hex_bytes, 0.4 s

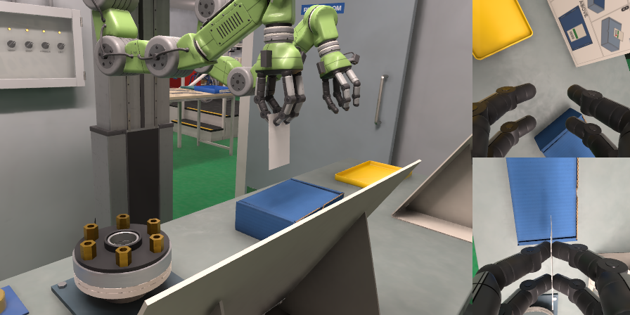R 95 126 764, 8 99 -7, 75 -10 -65, 0, tips 19 -5 146, 18 6 146, -18 6 146, -18 -5 146. L 314 128 1050, 32 91 -28, 27 -37 -89, 30, tips 18 23 146, 18 -23 147, -18 -23 147, -18 23 147. Base. Camera 1269, 1 27 96, 100 -5 0

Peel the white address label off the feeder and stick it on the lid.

7EA7FE801800800800FFF8008008008008008008008008008008008007EE80B7FB800800800C368008008008008008008008008008008008007FD80D7FC
